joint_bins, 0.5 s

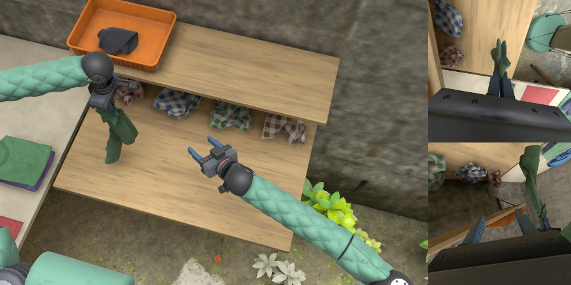R joints 83 63 -83 135 52 -29 -134, 660 -84 314, 54 76 -35, -78 61 12, 65. L joints 113 51 -93 115 110 -98 -26, 660 205 404, -1 0 -100, -100 3 1, 5. Torso joints 647. Base. Camera -19 -317 1705, 45 12 -89, 28 -96 1

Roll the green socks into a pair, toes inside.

151 125 102 127 44 133 120 151 127 128 129 128 128 127 128 8 127 128 128 128
